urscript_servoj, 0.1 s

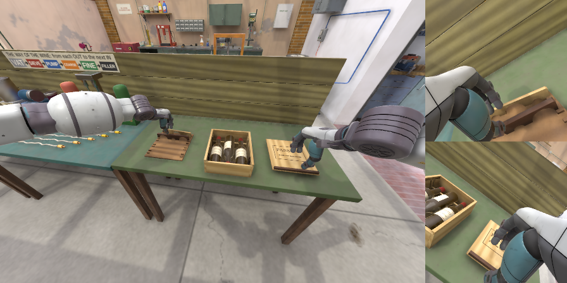R joints 114 73 -84 132 -128 67 -119, 646 -261 178, 10 1 -99, 99 10 10, 54, tips 21 21 153, 34 95 155, 9 96 154. L joints 121 59 -103 94 51 -45 58, 881 367 85, 15 0 -99, -99 -5 -15, 23, tips 22 -36 153, 34 -80 154, 9 -80 155. Torso joints 393. Base. Camera 235 12 554, 77 11 -63, 14 -99 0
servoj([1.9858, 1.2693, -1.4580, 2.3102, -2.2339, 1.1773, -2.0749]) # right
rq_move(139) # right
set_thumb([0.021, 0.021, 0.153]) # right
set_index([0.034, 0.095, 0.155]) # right
set_middle([0.009, 0.096, 0.154]) # right
servoj([2.1079, 1.0221, -1.8039, 1.6377, 0.8842, -0.7834, 1.0159]) # left
rq_move(205) # left
set_thumb([0.022, -0.036, 0.153]) # left
set_index([0.034, -0.080, 0.154]) # left
set_middle([0.009, -0.080, 0.155]) # left
set_torso([0.393])
set_base([0.000, 0.000, 0.0000])

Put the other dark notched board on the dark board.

set_thumb([0.021, 0.020, 0.153]) # right
set_index([0.034, 0.096, 0.155]) # right
servoj([2.1030, 1.0211, -1.8036, 1.6358, 0.8800, -0.7801, 1.0178]) # left
rq_move(204) # left
set_index([0.034, -0.080, 0.155]) # left
set_middle([0.009, -0.079, 0.155]) # left
set_base([0.000, 0.000, -0.0002])
